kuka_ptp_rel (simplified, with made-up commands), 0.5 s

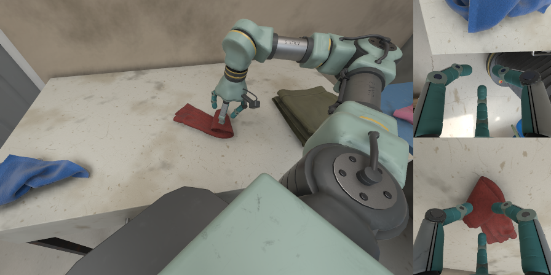R joints 96 81 -90 126 -123 109 133, 366 -394 852, 9 3 -100, 56 83 7, 57, tips 0 -27 147, 23 13 147, -48 28 147. L joints 108 57 -102 97 -99 99 -82, 491 296 898, 0 -25 -97, -1 -97 25, 39, tips 0 28 146, 24 -14 147, -24 -14 146. Torso joints 229. Base. Head -42 50. Camera 82 -52 1260, 48 -43 -77, -67 -74 0

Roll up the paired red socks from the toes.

R: PTP_REL {A1 -0.57, A2 1.96, A3 0.49, A4 0.27, A5 2.15, A6 -2.44, A7 -5.79}
R: GRIP(56.9)
